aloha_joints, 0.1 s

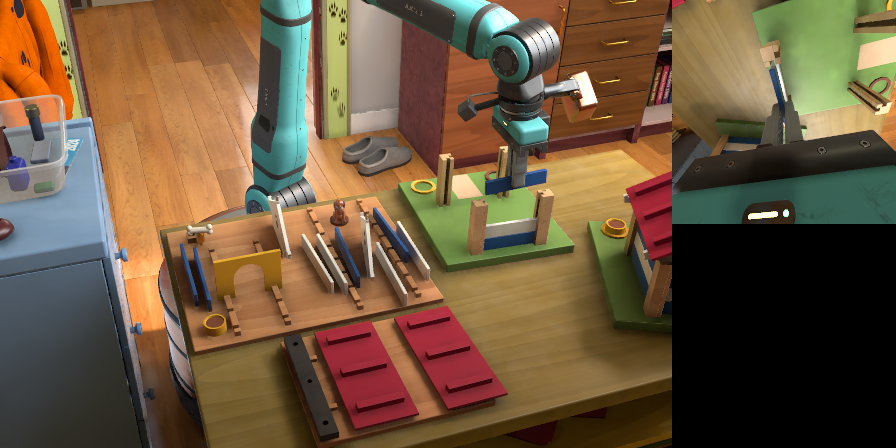R joints -14 2 95 4 80 -62, 665 169 160, 2 7 -100, -97 25 0, 5. Camera 1525 -630 839, -73 39 -56, 47 88 -1
[-0.249, 0.035, 1.666, 0.067, 1.400, -1.077, 0.04]

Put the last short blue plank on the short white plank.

[-0.250, 0.036, 1.671, 0.069, 1.392, -1.077, 0.00]
